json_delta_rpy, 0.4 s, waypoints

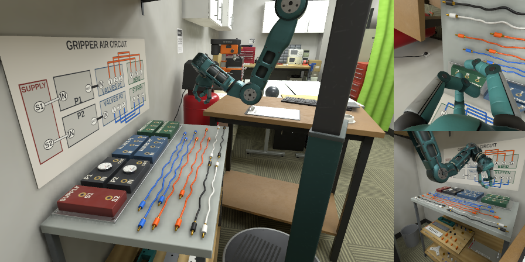R 477 -54 1063, 25 -24 -94, 0 97 -25, 30, tips 0 29 107, 18 10 152, -18 10 152. Base. Camera -162 966 1350, 52 -78 -36, -83 -56 0

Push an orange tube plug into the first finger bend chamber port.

{"arm": {"position": {"x": -0.3, "y": 0.0, "z": -95.3}, "thumb": {"thumb_x": 0.0, "thumb_y": 0.0, "thumb_z": -0.4}, "index": {"index_x": -0.3, "index_y": -0.2, "index_z": -0.1}, "middle": {"middle_x": 0.3, "middle_y": -0.2, "middle_z": -0.1}}}
